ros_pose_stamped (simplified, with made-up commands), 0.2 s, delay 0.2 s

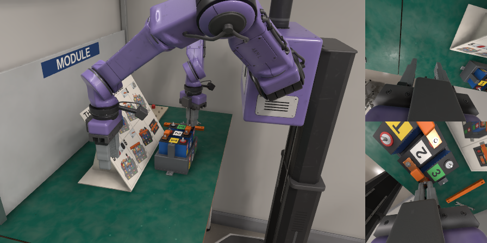R 300 -78 934, 0 0 -100, 84 -55 0, 9. L 466 337 1013, 0 0 -100, -3 -100 0, 46. Base. Camera 195 943 1435, 12 -89 -44, -99 -15 3
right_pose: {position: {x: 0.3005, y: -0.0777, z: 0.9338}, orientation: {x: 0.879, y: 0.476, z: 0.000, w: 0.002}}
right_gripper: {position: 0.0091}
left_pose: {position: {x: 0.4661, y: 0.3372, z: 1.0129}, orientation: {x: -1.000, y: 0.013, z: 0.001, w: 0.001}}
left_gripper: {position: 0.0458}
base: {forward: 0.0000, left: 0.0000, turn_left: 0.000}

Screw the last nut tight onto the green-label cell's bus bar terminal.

right_pose: {position: {x: 0.3014, y: -0.0785, z: 0.9337}, orientation: {x: 0.864, y: 0.503, z: 0.000, w: 0.002}}
right_gripper: {position: 0.0000}
left_pose: {position: {x: 0.4667, y: 0.3367, z: 1.0129}, orientation: {x: -1.000, y: 0.013, z: 0.001, w: 0.001}}
base: {forward: 0.0001, left: 0.0000, turn_left: 0.000}
